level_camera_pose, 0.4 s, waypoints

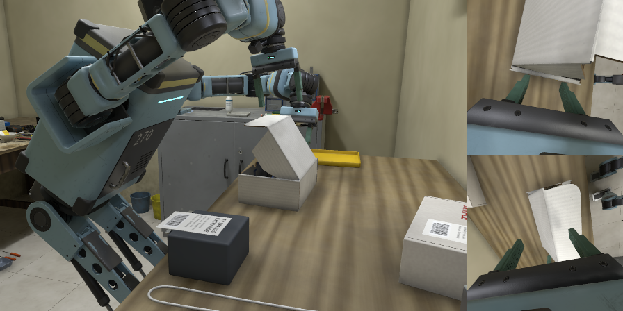R 120 93 985, 17 98 -8, -91 18 36, 90. L 186 251 1130, -16 90 -39, -93 0 38, 60. Base. Camera 353, 0 24 97, 100 0 0
R530523496517598492409518536090 L546563533484590461407500538060 B500500500

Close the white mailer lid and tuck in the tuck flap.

R533525503517598492409519537090 B500501500
